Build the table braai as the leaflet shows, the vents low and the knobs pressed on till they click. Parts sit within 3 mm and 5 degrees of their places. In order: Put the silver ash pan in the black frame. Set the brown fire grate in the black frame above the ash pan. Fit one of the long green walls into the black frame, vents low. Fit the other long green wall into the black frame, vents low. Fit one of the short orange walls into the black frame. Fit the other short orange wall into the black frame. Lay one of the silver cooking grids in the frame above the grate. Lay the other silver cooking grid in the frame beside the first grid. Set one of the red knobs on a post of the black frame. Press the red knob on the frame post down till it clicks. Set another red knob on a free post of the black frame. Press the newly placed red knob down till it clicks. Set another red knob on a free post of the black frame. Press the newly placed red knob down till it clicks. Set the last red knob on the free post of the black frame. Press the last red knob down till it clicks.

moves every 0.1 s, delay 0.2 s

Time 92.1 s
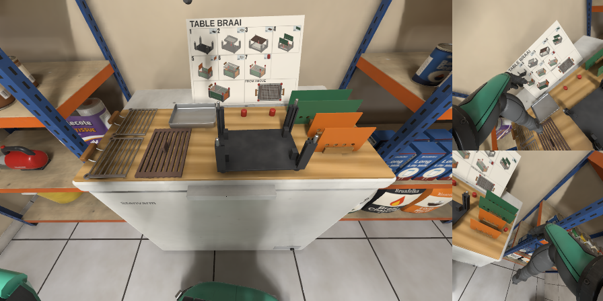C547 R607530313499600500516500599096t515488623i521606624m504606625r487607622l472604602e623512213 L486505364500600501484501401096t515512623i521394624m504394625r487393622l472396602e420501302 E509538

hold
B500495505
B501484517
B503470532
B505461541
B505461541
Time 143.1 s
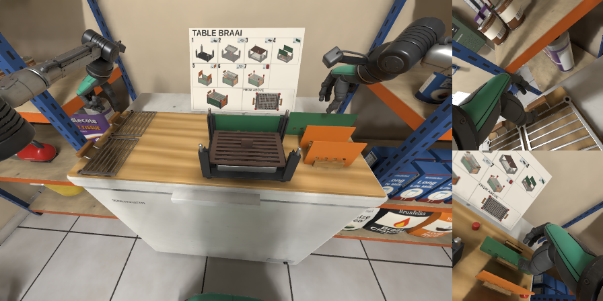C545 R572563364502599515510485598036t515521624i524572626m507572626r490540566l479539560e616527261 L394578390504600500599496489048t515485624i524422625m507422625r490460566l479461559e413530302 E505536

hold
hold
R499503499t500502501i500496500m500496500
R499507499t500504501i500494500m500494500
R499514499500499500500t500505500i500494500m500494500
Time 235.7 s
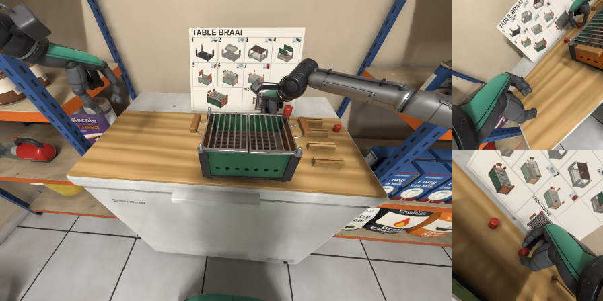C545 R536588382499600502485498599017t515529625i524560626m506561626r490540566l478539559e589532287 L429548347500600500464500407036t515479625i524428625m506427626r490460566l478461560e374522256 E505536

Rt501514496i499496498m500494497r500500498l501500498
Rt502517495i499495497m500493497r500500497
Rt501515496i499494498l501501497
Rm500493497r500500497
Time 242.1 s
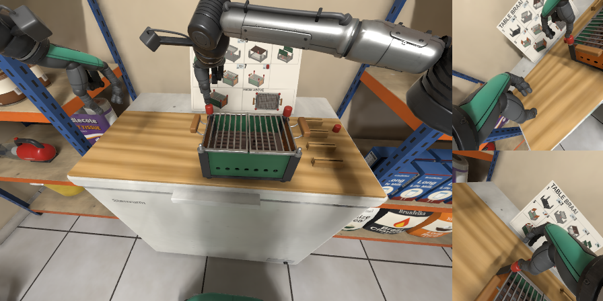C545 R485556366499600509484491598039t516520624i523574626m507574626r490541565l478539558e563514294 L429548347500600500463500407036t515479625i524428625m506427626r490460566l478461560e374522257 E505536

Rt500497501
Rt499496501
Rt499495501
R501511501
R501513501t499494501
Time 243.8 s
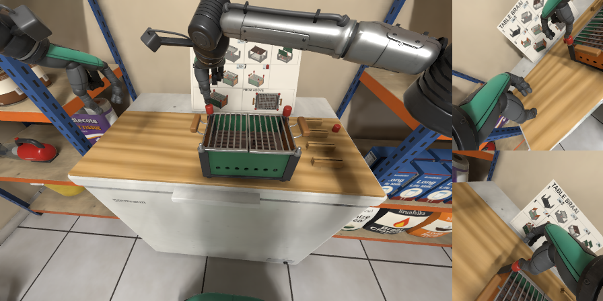C545 R485556367499600508484492598038t515521624i523574626m507574626r490541566l479539559e563515295 L429548347500600500463500407036t515479625i524428625m506427626r490460566l478461560e374522257 E505536

hold
hold
R502519502t499488500i500503500m500503500
R502516502
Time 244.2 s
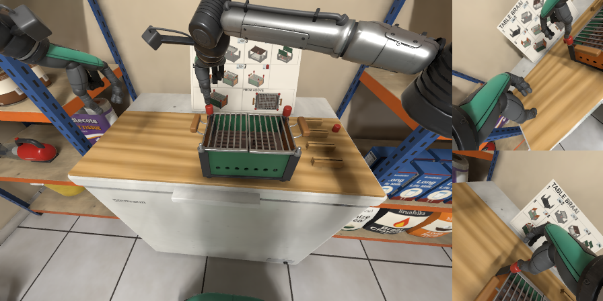C545 R485556368499600507484493598041t516518625i523574626m507574626r490541566l479539559e562515295 L429548347500600500463500407036t515479625i524428625m506427626r490460566l478461560e374522257 E505536

R506514505t498487500
R512514509501499499500
R522521514500497499500t495490500
R531530519500496499500
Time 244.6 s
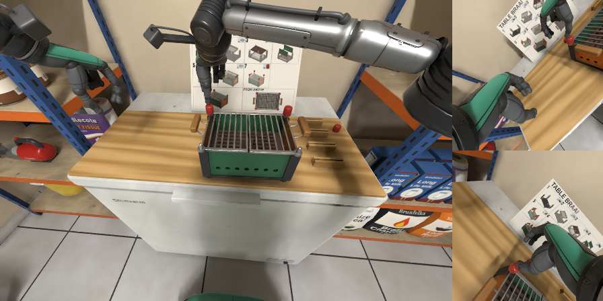C545 R486555368499600507484493598048t519514625i524577626m507577626r490541566l479539559e563515295 L429548347500600500463500407036t515479625i524428625m506427626r490460566l478461560e374522257 E505536

R540541525499497498500t487496500e522518498
R545552529499496497500t481499501e520521499
R503504506499500500500t465501503i500505500m500505500 B500500500
Rt487505500
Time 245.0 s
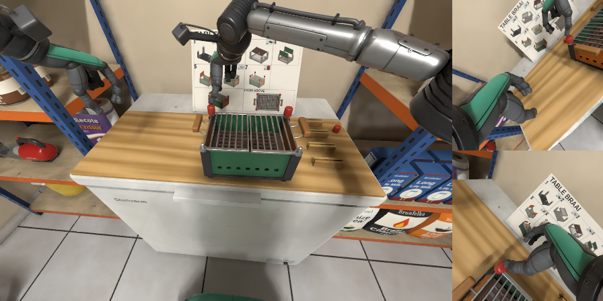C545 R496559376497600502480497598058t537504623i524577626m507577626r490541566l479539559e568518296 L429548347501600501464501407036t515479625i524428625m506427626r490460566l478461560e374522258 E505536

Rt498505500
Rt503505500
hold
hold
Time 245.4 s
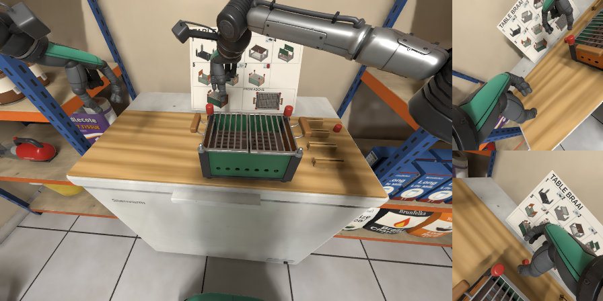C545 R493557374495600502480497598057t512509625i524581626m507582626r490541566l479539559e567518295 L429547347500600500464500407036t515479625i524428625m506427626r490460566l478461560e374522257 E505536

R503502503t501501500
R504501503
R510502505500499499500
R515503507500498499500
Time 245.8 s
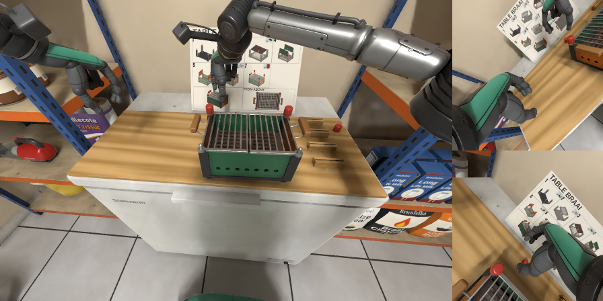C545 R494558374496600502480497598056t515511625i524582626m507582626r490541566l479539559e567518294 L429548347500600500463500407036t515479625i524428625m506427626r490460566l478461560e374522256 E505536

R519505510499498499500
R521505512499498498500
R521505512499498498500
R519505510499498499500
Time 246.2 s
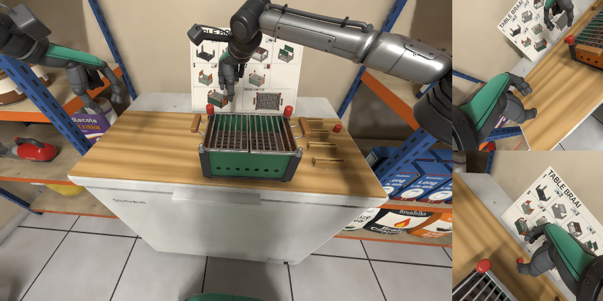C545 R501559378497600502477498597055t515512625i524582626m507582626r490541566l479539559e569519294 L429548347500600500463500407036t515479625i524428625m506427626r490460566l478461560e374522256 E505536

R516509508500498499500
R513514507
R508521505500499499500e502505500
R503526502e502508500
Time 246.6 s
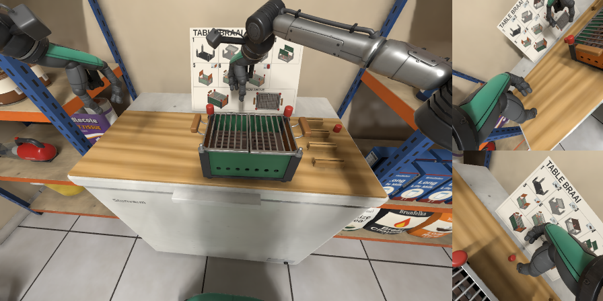C545 R508562382499600501474499597055t515512625i524582626m507582626r490541566l479539559e571522294 L429548347500600500464500407036t515479625i524428625m506427626r490460566l478461560e374522256 E505536

R500527500e501511501
R500529499
R500528499
R500529499
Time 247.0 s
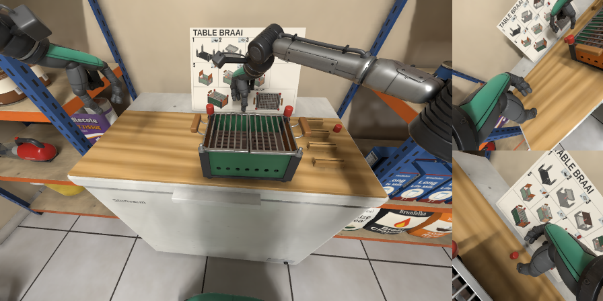C545 R510573383500600501474499596055t515512625i524582626m507582626r490541566l479539559e572525294 L429548347500600500464500407036t515479625i524428625m506427626r490460566l478461560e374522256 E505536

R500526500
R500522500
R500516500
R500510500
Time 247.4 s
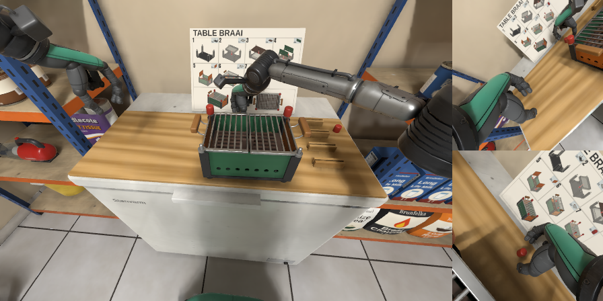C545 R510585383500600501474499597055t515512625i524582626m507582626r490541566l479539559e572531294 L429548347500600500464500407036t515479625i524428625m506427626r490460566l478461560e374522256 E505536

hold
hold
hold
R500500500t500504500i500496500m500495500
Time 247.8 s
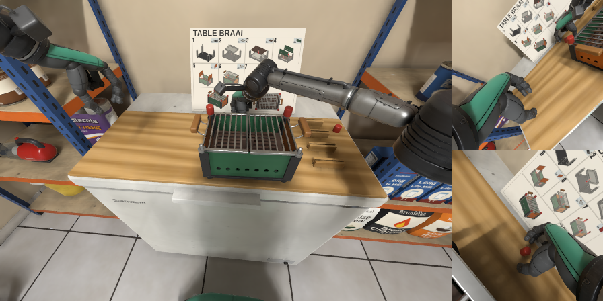C545 R510589383500600501474499597055t515512625i524582626m507582626r490541566l479539559e572533294 L429548347500600500464500407036t515479625i524428625m506427626r490460566l478461560e374522256 E505536

R500501500t500505500i500495500
Ri500495500m500494500
Rt500504500i500494500m500494500
Rt500504500i500494500m500494500
Rt500504500i500494500m500494500
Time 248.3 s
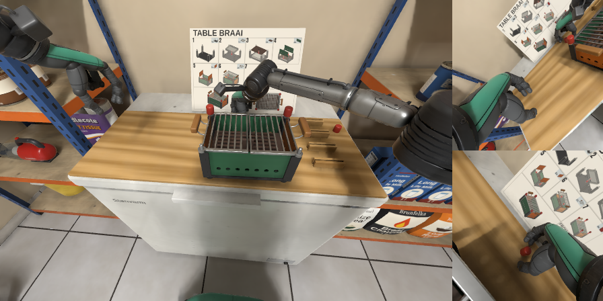C545 R510589383500600501474499597045t515516625i524577626m507576626r490541566l479539559e572534294 L429548347500600500464500407036t515479625i524428625m506427626r490460566l478461560e374522256 E505536

Rt500504500i500494500m500494500
Rt500505500i500494500m500494500
Rt500505500i500494500m500494500
Rt500505500i500494500m500494500
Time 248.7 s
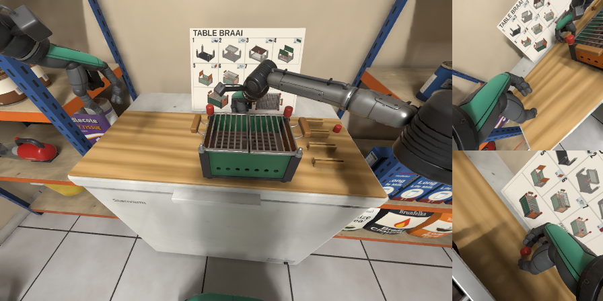C545 R510589383500600501474499597033t515521625i524569626m507568626r490541566l479539559e572534294 L429548347500600500464500407036t515479625i524428625m506427626r490460566l478461560e374522256 E505536

Rt500505500i500494500m500494500
Rt500505500i500494500m500494500
Rt500506500i500493500m500494500
Rt500501499i500493499m500499499
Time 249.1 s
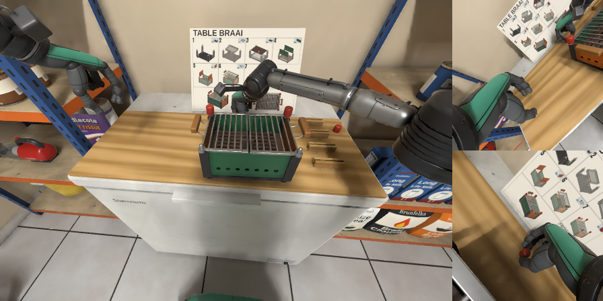C545 R510589383500600501474499597020t515526625i524561626m507561626r490541566l479539559e572534294 L429548347500600500464500407036t515479625i524428625m506427626r490460566l478461560e374522256 E505536

Ri500493500
Rt500507498i500498499m499495498
Rt501515497i499496498m499492498r500500497l500500498
Rt501519496i498495497m499490497
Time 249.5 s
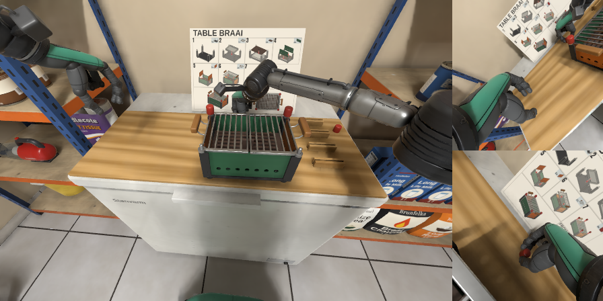C545 R510589383500600501474499597016t515526624i524554626m507560626r490541566l479539559e572534294 L429548347500600500464500407036t515479625i524428625m506427626r490460566l478461560e374522256 E505536

Rt501517496r500500497l501500497
R500497499r500500497
R501494498m500489495r500500497l501501498
R503485495r500500497l500500498e508490498
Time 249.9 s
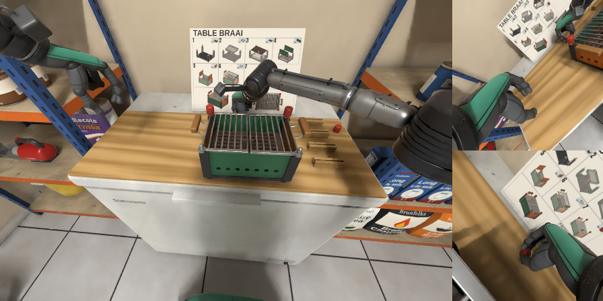C545 R510589383500600501474499597013t516530625i523554625m506560627r490541563l479539557e572534294 L429548347500600500464500407036t515479625i524428625m506427626r490460566l478461560e374522256 E505536

R505476490500499500500e513485497
R508467483500498500500r500500497l500500498e521483493
R510461476500498501500e527482490
R512457472500498501500t500516495i499494497r500501497l500501498e529480487
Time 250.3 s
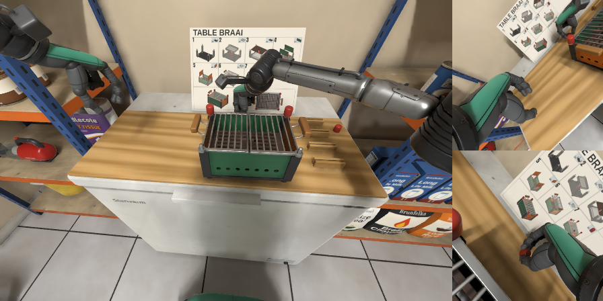C545 R511581380500600501473499596013t516530625i523554625m507560626r490541560l479539554e575530293 L429548347500600500463500407036t515479625i524428625m506427626r490460566l478461560e374522256 E505536

R513456470499497500500t500518494i499493497m499488494l500501498
R513456470499497500500t501520493i499492497m499487494
R514461468499497501500t501521493r499501499l500501499
R516469464500497501500i498493497
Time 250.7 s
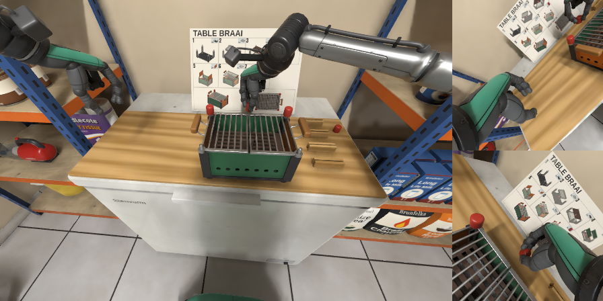C545 R516564368499600501469498595012t516530624i524554625m507559626r490541557l479541552e587522288 L429548347500600500463500407036t515479625i524428625m506427626r490460566l478461560e374522256 E505536

R519478459500497500500r499501499e531491476
R521488454499497500500e533495472
R522495451499497501500e533501469
R522498450499497501500e533503465
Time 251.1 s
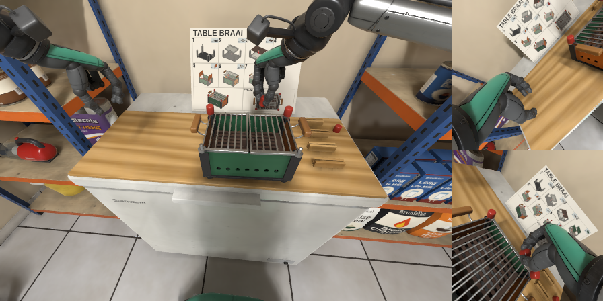C545 R523552352498600502466497594012t516530624i524554625m507559626r490542556l478541551e599517279 L429548347500600500463500407036t515479625i524428625m506427626r490460566l478461560e374522256 E505536

R522501450499497500500
R521501452499497500500
R520502457499497500500
R515505467
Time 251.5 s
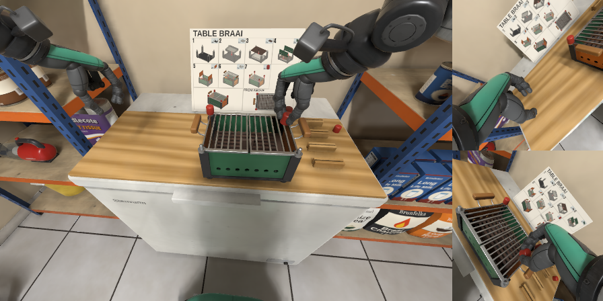C545 R532552331498600502462497592012t516530624i524554625m507559626r490542556l478541551e613519264 L429548347500600500463500407036t515479625i524428625m506427626r490460566l478461560e374522256 E505536

R510506478499499501500
R505506489
R501505496499499500500t500515496i499496499m499489495r500501499
R500503499
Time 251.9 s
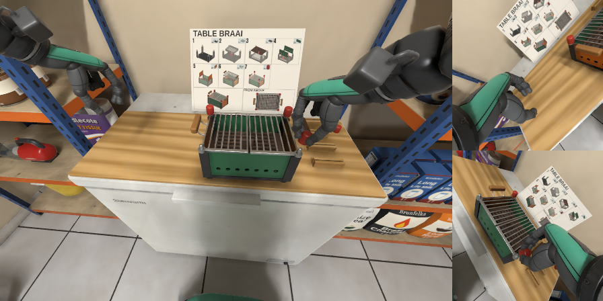C545 R538553319496600502460497591012t516530624i524554625m507559626r490542556l478541551e620522251 L429548347500600500463500407036t515479625i524428625m506427626r490460566l478461560e374522256 E505536

Rr500501500
hold
hold
R500500500500500499500
R499500500500500498500
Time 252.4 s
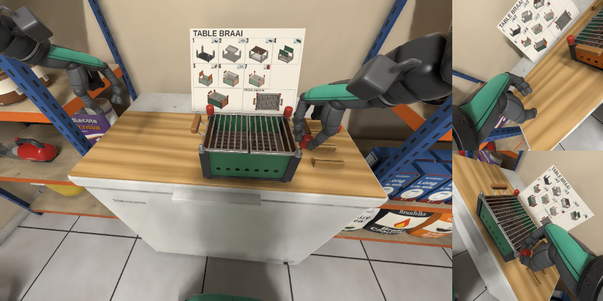C545 R538555318497600501459498591013t516529625i524554625m507559626r490543556l478542551e621522250 L429548347500600500464500407036t515479625i524428625m506427626r490460566l478461560e374522256 E505536

R498500500500500497500
R497501500500500496500
R497501500500500496500
R498500501500501496500
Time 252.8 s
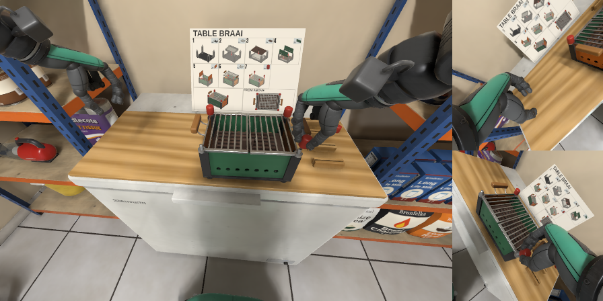C545 R538555318500600501459499591013t516529625i524554625m507559626r490543556l478542551e620522251 L429548347500600500464500407036t515479625i524428625m506427626r490460566l478461560e374522256 E505536

R498501500500500496500
R498502500501500496500
R498504500
R499506500500500499500
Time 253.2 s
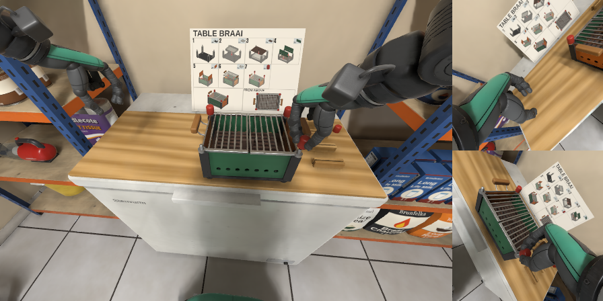C545 R537555318506600501459502591013t516529625i524554625m507559626r490543556l478542551e619521255 L429548347500600500464500407036t515479625i524428625m506427626r490460566l478461560e374522256 E505536

R500508499
R500508499
R500507500
R500505500
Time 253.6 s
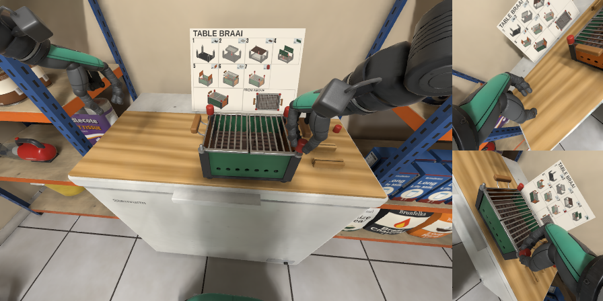C545 R537558318508600501459502591013t516529625i524554625m507559626r490543556l478542551e618521256 L429548347500600500463500407036t515479625i524428625m506427626r490460566l478461560e374522256 E505536

hold
hold
hold
Rt500508498i499498499m499494498
R500498499t500499500i500499500m500499500
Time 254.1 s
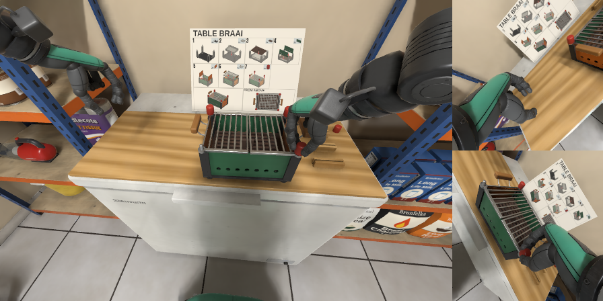C545 R537560318508600501459502591013t516529625i524554625m507559626r490543556l478542551e618522256 L429548347500600500464500407036t515479625i524428625m506427626r490460566l478461560e374522256 E505536

Ri500501500m500501500
R500497500t500499500i500502500m500502500
R500493500t500498500i500503500m500502499
R500488500t500497500i500503500m500502500e499492500
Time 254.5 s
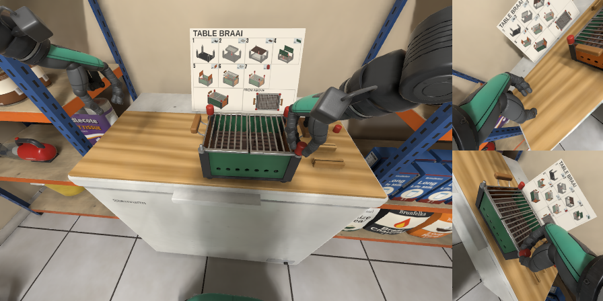C545 R537560318508600501459502591016t515527625i524555625m507561627r490543556l478542551e618522255 L429548347500600500464500407036t515479625i524428625m506427626r490460566l478461560e374522256 E505536

R499486502t500493500i500512500m500509499r500498503l500500502
R498487506t500490499i500517500m500513499r500499503l500499503
R495493513t500493500m500510499r500498506l501498506
R494500518t500498500r500500504
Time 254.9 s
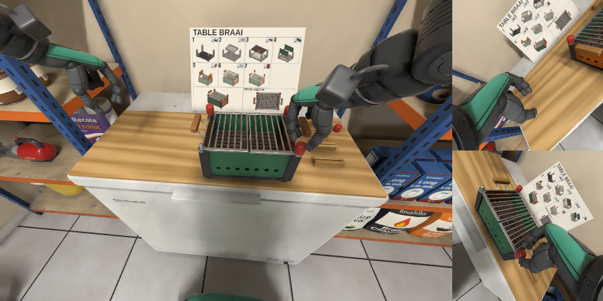C545 R536554319508600501459502591028t515523625i524563625m507567626r490542558l478541552e618519256 L429548347500600500464500407036t515479625i524428625m506427626r490460566l478461560e374522256 E505536

R495505516t500501500r500500503l500500503
R497508510r500500502l500500502
R499510503m499500500r500500502
R500512500r500500502l501499502
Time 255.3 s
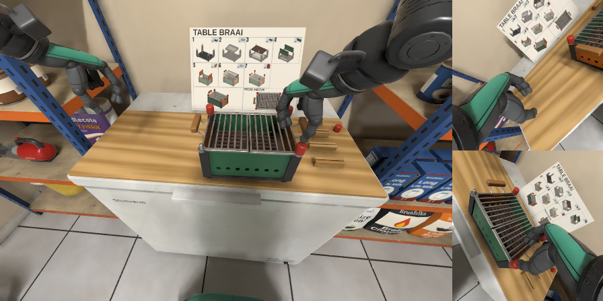C545 R534555325508600501459502591041t515519624i524574625m507574625r490542563l478540557e615519261 L429548347500600500464500407036t515479625i524428625m506427626r490460566l478461560e374522256 E505536

R500513499r500500502
R501515500
Rr500499501
Rt502500501
